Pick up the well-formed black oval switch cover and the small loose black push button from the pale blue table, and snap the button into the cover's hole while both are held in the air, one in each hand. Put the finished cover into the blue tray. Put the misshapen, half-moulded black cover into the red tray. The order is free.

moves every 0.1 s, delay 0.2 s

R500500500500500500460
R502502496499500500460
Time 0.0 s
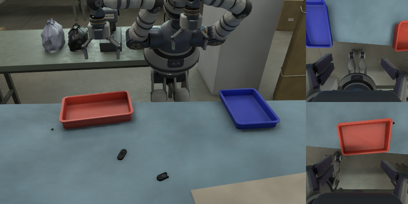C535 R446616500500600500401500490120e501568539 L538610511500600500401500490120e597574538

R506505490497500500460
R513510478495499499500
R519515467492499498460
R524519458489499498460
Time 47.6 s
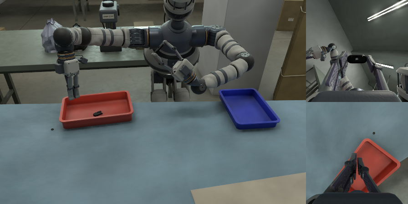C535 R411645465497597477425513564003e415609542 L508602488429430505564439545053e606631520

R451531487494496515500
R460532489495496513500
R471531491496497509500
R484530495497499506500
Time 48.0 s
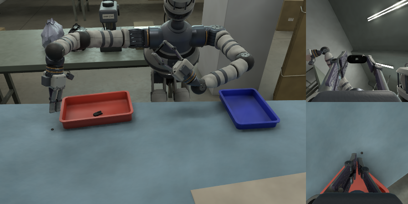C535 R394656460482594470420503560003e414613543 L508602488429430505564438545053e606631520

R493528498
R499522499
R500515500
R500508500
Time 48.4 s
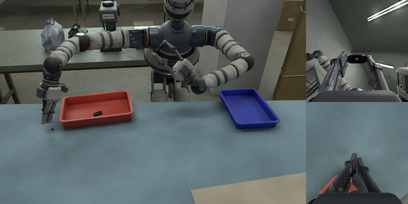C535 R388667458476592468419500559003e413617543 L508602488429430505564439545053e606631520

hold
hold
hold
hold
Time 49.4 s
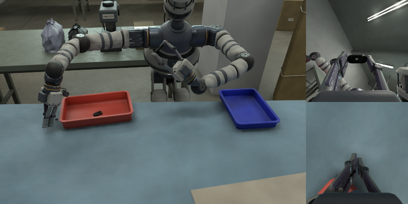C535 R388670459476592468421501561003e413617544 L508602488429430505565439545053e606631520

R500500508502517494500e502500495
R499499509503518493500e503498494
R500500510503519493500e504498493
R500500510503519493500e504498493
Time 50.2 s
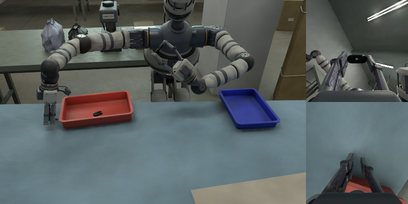C535 R388670466482597485458506591020e415617540 L508602488429430505565439545053e606631520

R502501511503519493500
R502501512503519493500
R503502512503518493500
R503502512504518493500
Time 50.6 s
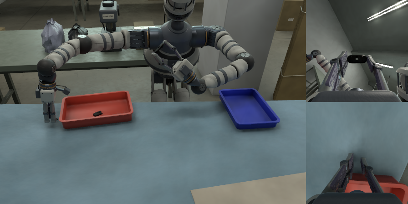C535 R388671470489599492483506598020e416616539 L508602488429430505565439545053e606631520

R503502511503518493500
R503502510503517494500
R502501509502513495500
R502501506502508497500
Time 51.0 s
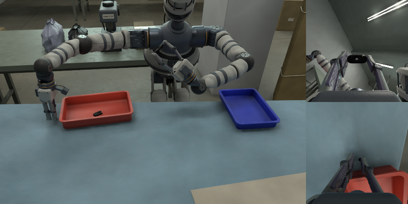C535 R390671475498600499511501599020e416617538 L508602488429430505565439545053e606631520

hold
hold
R500500500500500500500
hold
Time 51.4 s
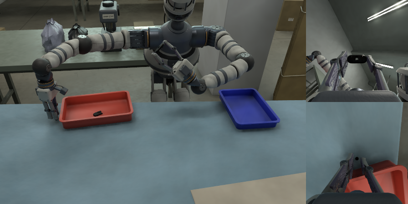C535 R390672476500600500516500599020e416617539 L508602488429430505565439545053e606631520

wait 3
R501501500500500500496
R502503500
R503505501
R502506501
R500506500
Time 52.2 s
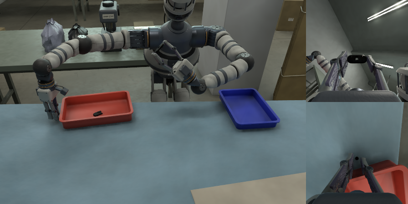C535 R391673476499600500516500599016e415617539 L508602488429430505565439545053e606631520

R500506500
R500506500
R500506500
R500506500
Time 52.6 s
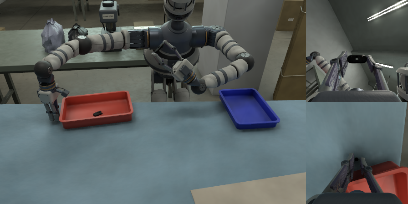C535 R391675476499600500516500599016e415618539 L508602488429430505565439545053e606631520

R500505499
R500500500
hold
hold
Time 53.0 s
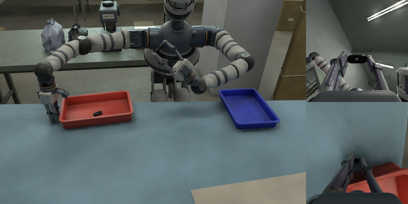C535 R391676476500600500516500599016e415618539 L509602489429430505565439545053e606631520

hold
hold
hold
R500500500500500500493
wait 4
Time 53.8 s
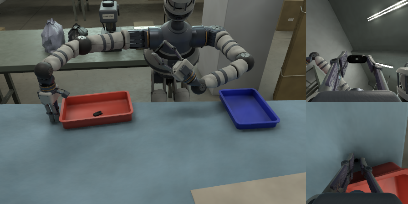C535 R391676476500600500516500599016e415618539 L508602488429430505565439545053e606631520

hold
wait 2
R500495499
R500488499
R499477500
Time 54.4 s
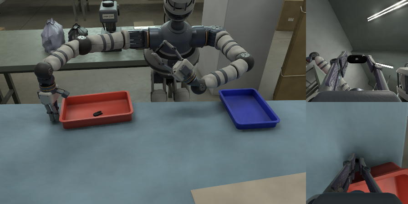C535 R391675476500600500516500599009e415618539 L508602488429430505565439545053e606631520

R499468501
R503463500500500499500
R509462500500499498500
R520462502499497496500
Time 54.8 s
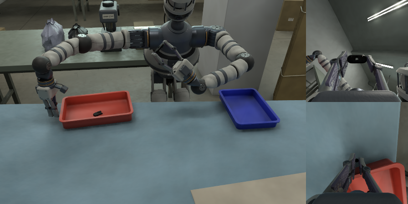C535 R391666476500600499516501599009e416614539 L508602488429429505565439545053e606631520

R532464504498495494500
R542466506497493491500
R548467506497492490500
R551467507497491489500
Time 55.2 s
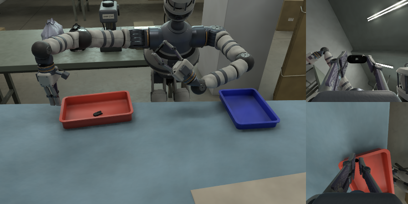C535 R400651477506600497511502599009e415609543 L508602488429429505565439545053e606631520

R553467507497491488500e498498506
R552468507496492488500
R551468506496492488500
R552466506496492488500
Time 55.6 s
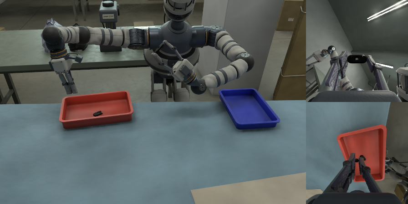C535 R420638480520598493500507600009e413608546 L508602488429429505565439545053e606631520

R553466506497491488500
R553467507497491488500
R552468507497491488500
R552467507496492488500e506491492
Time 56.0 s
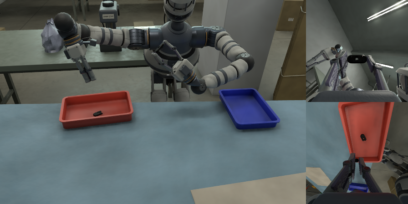C535 R440625482534593491491513599009e415604546 L508602488429429505565439545053e606631520

R552467506496492489500e507492492
R553467506496492488500
R552467507496491488500
R552467507496491488500
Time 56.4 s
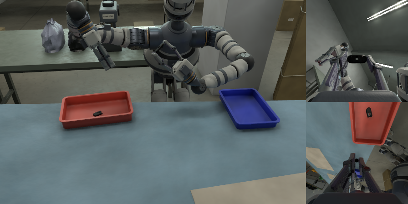C535 R460612485548587490482520596009e417600543 L508602488429430505565439545053e606631520

R552467506496491488500
R552467506496492489500
R550470506496493489500e514490488
R544478505497494491500e512494489
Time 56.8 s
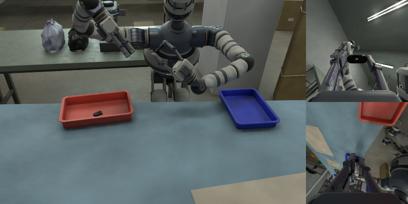C535 R480599488561579492475529592009e423594540 L508602488429429505565439545053e606631520

R536489503498495493500
R527500501499497495500
R521509500
R514511499
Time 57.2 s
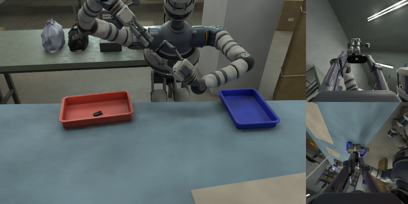C535 R497592490569572494471535589009e427592536 L508602488429429505565439545053e606631520

R508508499
R504505499
hold
hold
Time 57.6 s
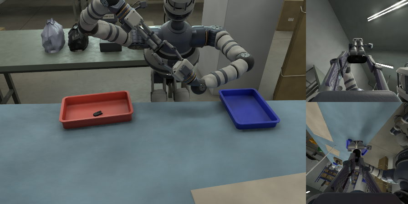C535 R501595490570571495471535589009e427593536 L508602488429430505565439545053e606631520

hold
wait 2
R501500500
R502502500
R503503500
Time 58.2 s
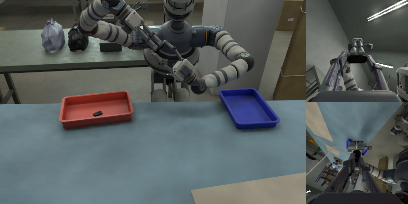C535 R502595489570571495471535589009e426593536 L508602488429430505565439545053e606631520

R503504500
R503503500
R500500500
hold
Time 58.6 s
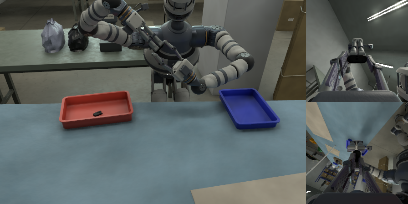C535 R502596489570571495471535589009e426594536 L509602488429430505565439545053e606631520

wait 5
R501501500
R502502500500500500506
hold
R502502500
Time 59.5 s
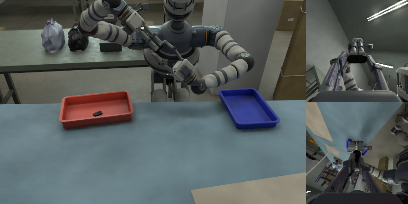C535 R503596489570571495471535589009e426593536 L509602488429429505565439545053e606631520

hold
hold
hold
R501501500500500500493
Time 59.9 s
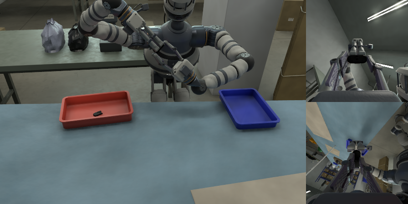C535 R503596489570571495471535589015e426594536 L509602488429429505565439545053e606631520

R501501500500500500493
R501501500500500500493
hold
hold
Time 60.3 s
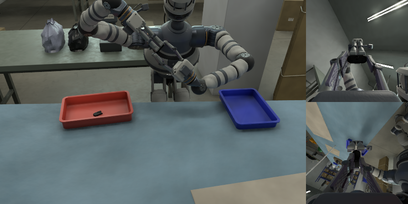C535 R503596490570571495471535589014e426594536 L509602488429429505564439545053e606631520

R501501500500499500494
hold
hold
hold
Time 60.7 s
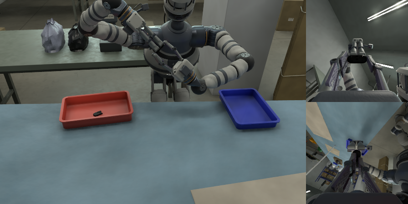C535 R503596489571571495471536589005e426594536 L509602488429430505564439545053e606631520

hold
hold
R502502499
R504504499
hold
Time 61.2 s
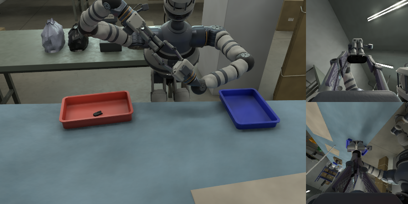C535 R503596489571571495471536589000e426594535 L509602488429430505564439545053e606631520

R503503500
hold
hold
R498498500 L501500501500500498500
R493494501 L506503501501500495500
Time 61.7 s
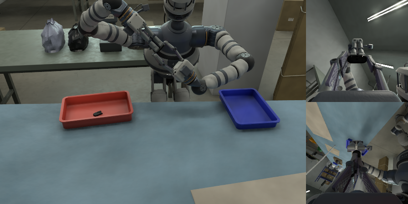C535 R503597489571571495471536589000e426594535 L509603488429430505564439546053e607631520

R484487501 L514509501501499490500
R479483502 L519512500502499487500
R484486501 L515509500501499490500e519474507
R493494501 Le506478503
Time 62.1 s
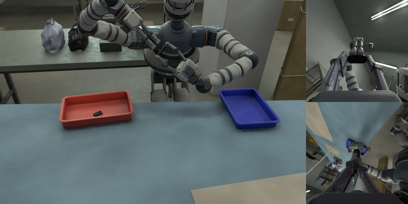C535 R498593490571570495471536589000e426593537 L513605489422438503556431545053e614627522

hold
hold
hold
Le499495500
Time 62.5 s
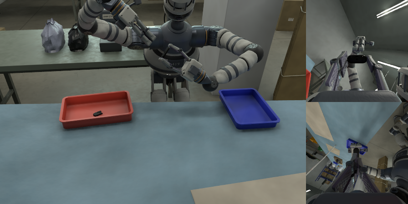C535 R496591490571571495471535589000e426592537 L515606489419441502554428545053e616622523

Le494482499
Le486468498
Le481461499
Re500500500 Le477461500
Le473464501
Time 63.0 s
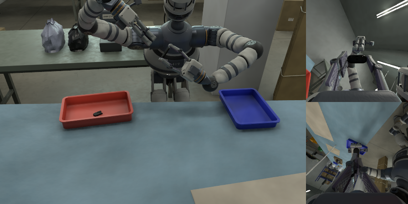C535 R496591490571571495471535589000e426592537 L515607489419441503554429545053e611611523

Le468466502
Le464467504
Le459471505
R500499500500500500520 Le458476506
